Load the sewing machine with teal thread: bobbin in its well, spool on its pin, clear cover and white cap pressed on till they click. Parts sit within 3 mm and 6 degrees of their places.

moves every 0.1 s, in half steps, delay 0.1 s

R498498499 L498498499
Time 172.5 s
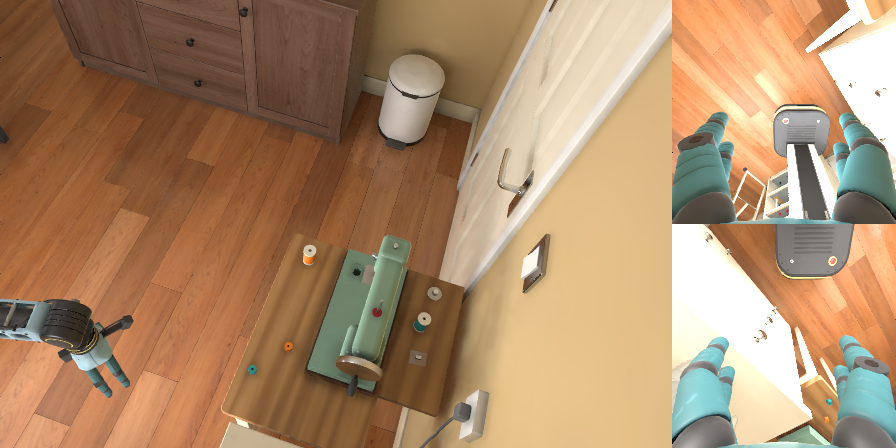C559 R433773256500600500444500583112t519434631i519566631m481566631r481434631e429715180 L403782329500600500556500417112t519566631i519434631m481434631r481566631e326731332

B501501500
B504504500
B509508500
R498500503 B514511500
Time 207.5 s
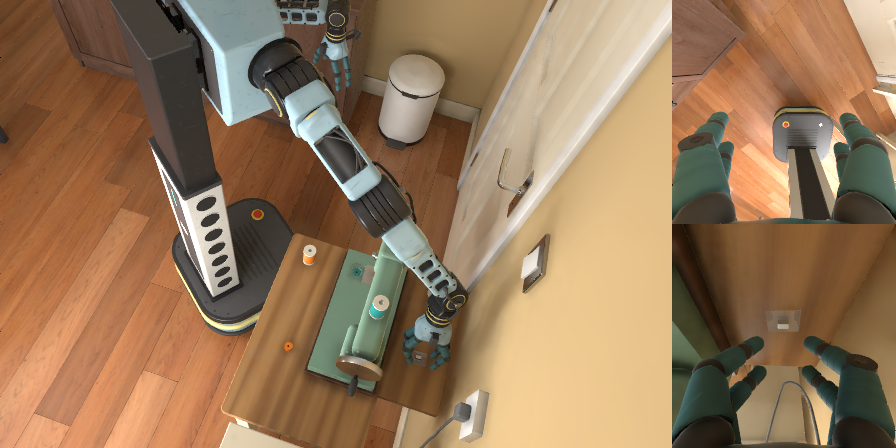C559 R579813345492592461598500480041t519472631i519529631m481528631r481472631e536704382 L520796563500600500555500417112t519566631i519434631m481434631r481566631e443745567

R497500501500500500500
hold
hold
hold
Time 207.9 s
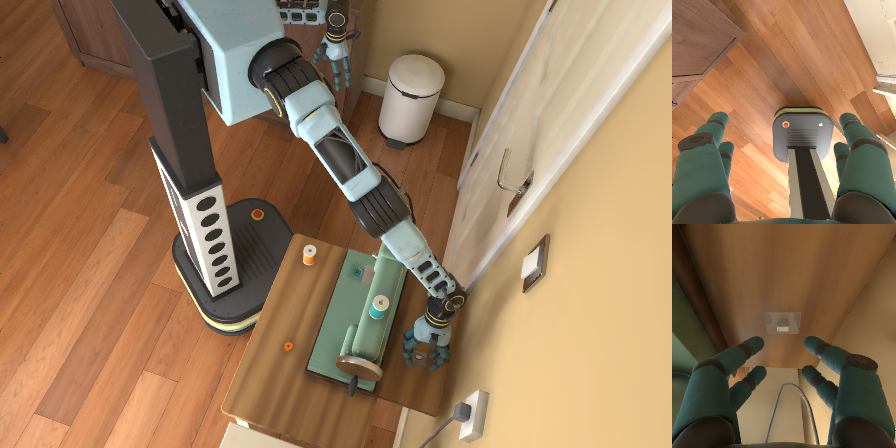C559 R579814345492592461598500480041t519472631i519529631m481528631r481472631e536704383 L520796563500600500555500417112t519566631i519434631m481434631r481566631e443745567

R497510498t500506500i500494500m500494500r500506500
R495520497t500502499i500497499m500497499r500503499
R494526498498502499500t500505499i500491498m500492498r500508498
R496524500t500505500i500495500m500495500r500505500
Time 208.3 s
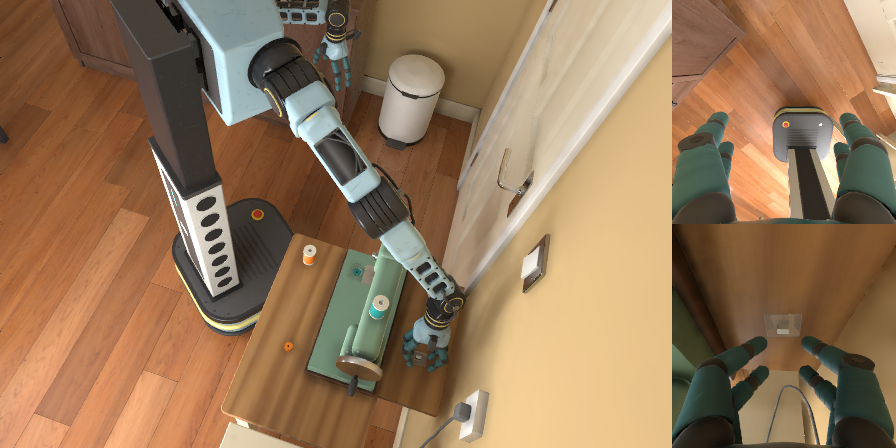C559 R578817344492591461598500480033t519475631i519524631m481524630r481476630e536708384 L520796563500600500555500417112t519566631i519434631m481434631r481566631e443745567

R497520501t500504501
R497516501t500504501i500497501m500497501r500503501
Rt500501500i500498500m500499500r500501500
Rt500506498i500492498m500492498r500508498
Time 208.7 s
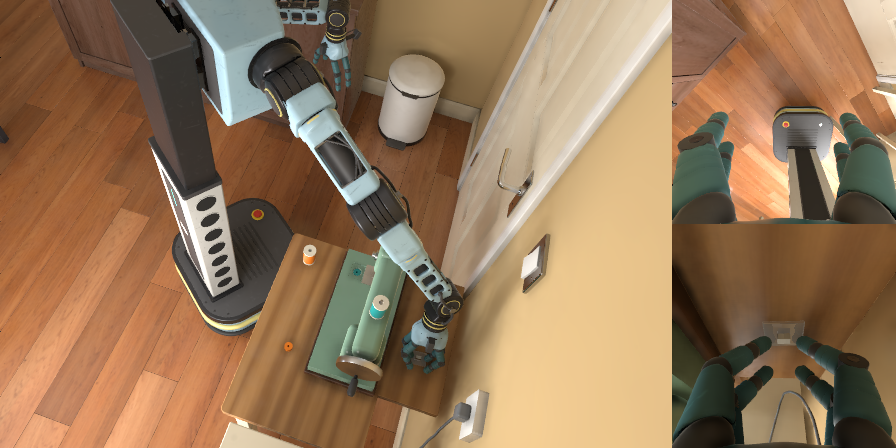C559 R578820344492591460598500479023t519480631i519520631m481520631r481480631e536711385 L520796563500600500555500417112t519566631i519434631m481434631r481566631e443745567

Rt500503499i500497499m500498499r500502499
Rt500506498i500493498m500494498r500506498
Rt500507498i500491497m500492497r500508497
Ri500490496m500491497r500509497
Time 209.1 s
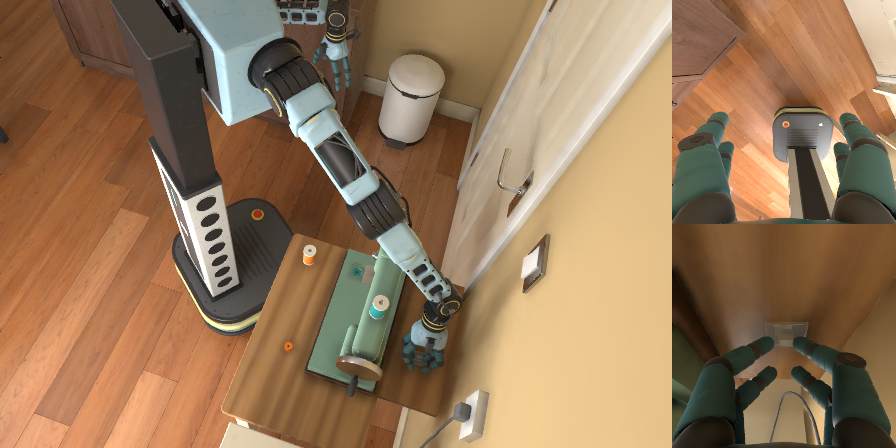C559 R578820344492591460598499479017t519483630i519517630m481513629r481487629e536711385 L520796563500600500555500417112t519566631i519434631m481434631r481566631e443745567

R500498500t500505498i500493497m500496499r500504499
R502500501502500501500t500502500i500497500m500504502r500496502
R502500501i500498500
R502500501m500505502r500495502
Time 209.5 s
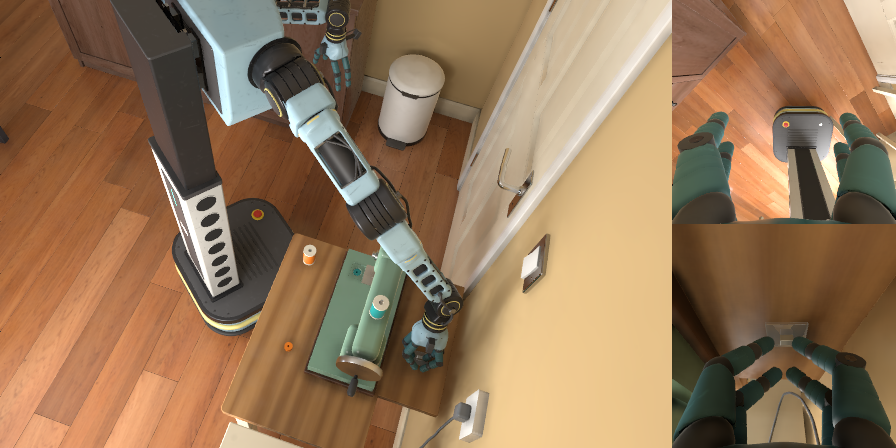C559 R579820344491592461598500479018t519482631i519516630m481512629r481488629e536712386 L520796563500600500555500417112t519566631i519434631m481434631r481566631e443745567

hold
Rt500504499i500497499m500500501r500500501
Ri500498500r500499500
Rt500503499i500499500m500501500r500499500
Rt500504499i500498500m500500499r500501500
Rt500506499i500495499m500497499r500503499
R497498501r500504499
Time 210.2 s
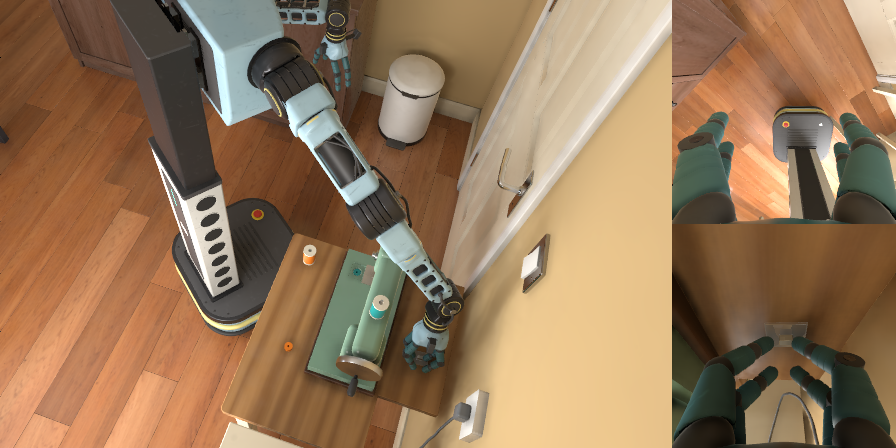C559 R579820344491592461598500479017t519482631i519516630m481514630r481486630e536713386 L520796563500600500555500417112t519566631i519434631m481434631r481566631e444745567

R497484501t500506498m500497499
R500468504500498500500
R506456528500492500500t500504498m500501500r500499500
R511454557500486500500t500503499i500496499m500502501r500498501
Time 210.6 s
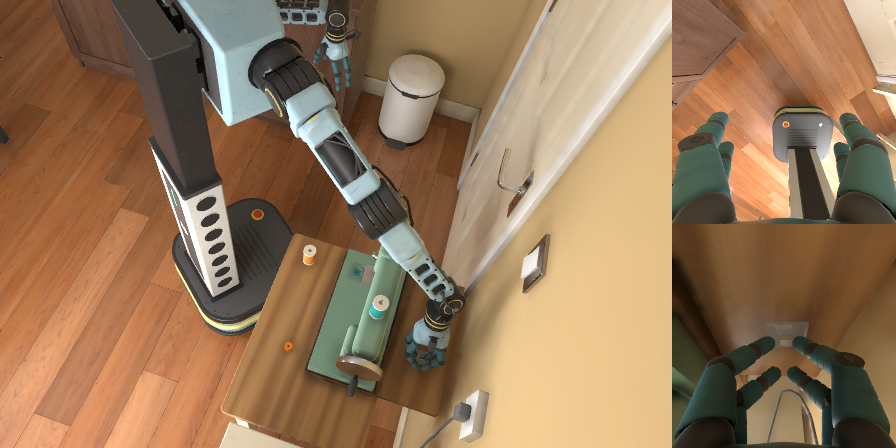C559 R580816346492592461598500481017t519483631i519517631m481511629r481489629e537707384 L520796563500600500555500417112t519566631i519434631m481434631r481566631e443745567

R517456589500480500500
R522458611502476501500i500495498r500499500
R524464624502472501500t500504499i500496498m500498499r500502499
R523468628500470500500t500504499i500496499m500497499r500503499
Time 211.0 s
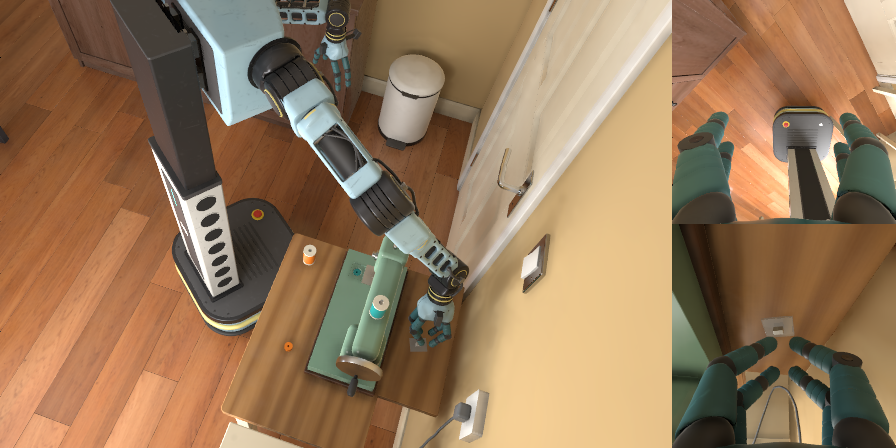C559 R583809363497592460600501494010t519486630i519512629m481512630r481488629e537698382 L520796563500600500555500417112t519566631i519434631m481434631r481566631e443745567

R521474632500470500500t500499501i500502501m500501501r500498501
R521474632500472500500t500501500i500498500m500497500r500503500
R518476632500472500500t500498500i500503501m500502501r500498501
R511476632500470500500t500503499i500497499m500497499r500503499
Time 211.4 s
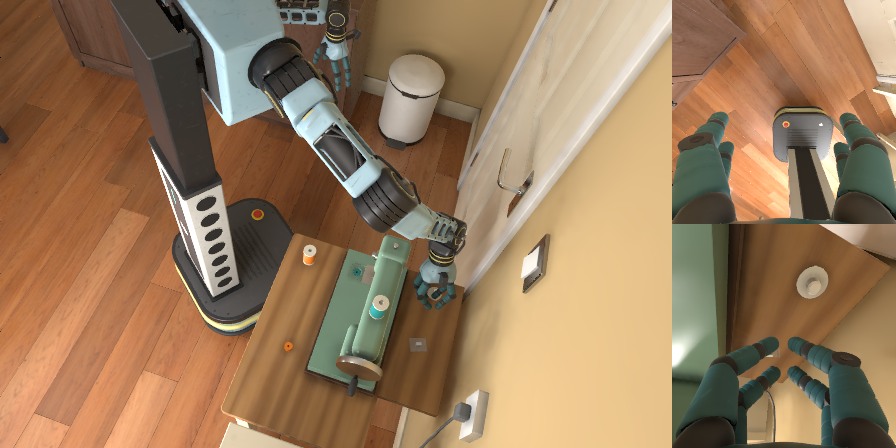C559 R587805385504591460599501511007t519488630i519511629m481511630r481489630e538698382 L520796563500600500555500417112t519566631i519434631m481434631r481566631e443745567

R502482613501472498500t500499501i500502501m500501501r500499501
R497488569t500503500i500496499m500496499r500504499
Rm500496499r500504499
Rt500499500i500503501m500502501r500498501
